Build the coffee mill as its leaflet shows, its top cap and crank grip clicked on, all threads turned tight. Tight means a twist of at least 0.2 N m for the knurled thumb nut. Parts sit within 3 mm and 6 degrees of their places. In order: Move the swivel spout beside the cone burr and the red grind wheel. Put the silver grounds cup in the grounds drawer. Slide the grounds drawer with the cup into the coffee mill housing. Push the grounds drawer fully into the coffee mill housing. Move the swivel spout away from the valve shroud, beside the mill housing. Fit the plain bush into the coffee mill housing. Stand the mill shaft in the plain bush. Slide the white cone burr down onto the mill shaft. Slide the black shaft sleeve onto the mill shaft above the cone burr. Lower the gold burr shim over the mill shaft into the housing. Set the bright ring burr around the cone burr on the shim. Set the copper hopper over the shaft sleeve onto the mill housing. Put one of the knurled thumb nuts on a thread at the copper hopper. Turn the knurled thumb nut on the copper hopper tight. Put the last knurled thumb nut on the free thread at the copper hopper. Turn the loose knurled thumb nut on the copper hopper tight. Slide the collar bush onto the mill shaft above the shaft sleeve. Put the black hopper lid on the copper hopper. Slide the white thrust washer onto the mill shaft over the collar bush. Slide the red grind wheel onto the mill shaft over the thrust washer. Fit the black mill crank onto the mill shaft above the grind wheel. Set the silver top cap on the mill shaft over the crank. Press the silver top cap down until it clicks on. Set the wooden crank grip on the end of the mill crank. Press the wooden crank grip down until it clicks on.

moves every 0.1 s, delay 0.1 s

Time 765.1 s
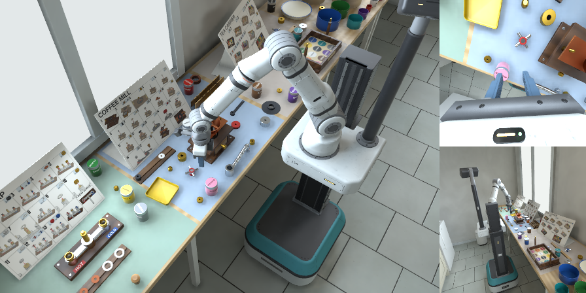C552 R485817476500600500505500600040e546693489

R494529456500487501500
R494530462499489500500
R496526475499492500500
R498520487499496500500
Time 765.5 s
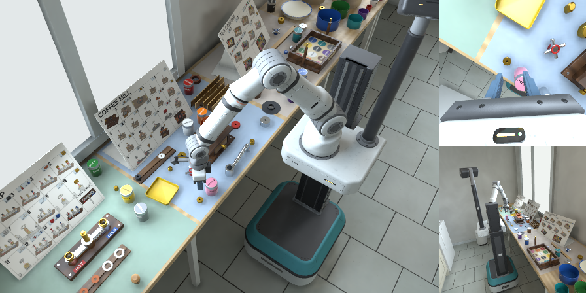C552 R482827460500600501488499599040e540699481

R500510496
hold
R500500500500500500500
hold
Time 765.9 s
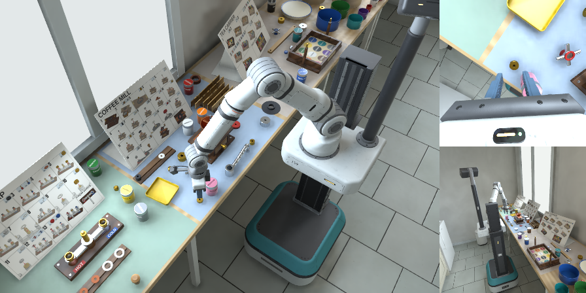C552 R482833457500600500485500599040e537703479

R500501500
R500505501
R501513502
R501524502
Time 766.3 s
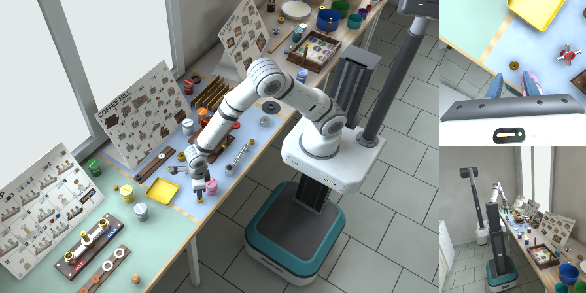C552 R482834457500600500485500599040e536704478

R501532503
R500532502
R500526501
R500518500
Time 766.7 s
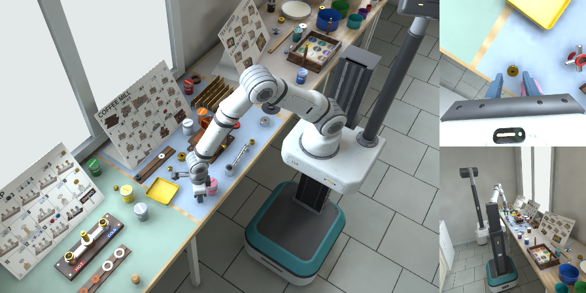C552 R482845457500600500485500599040e531710477

R500512500
R500506500
hold
hold
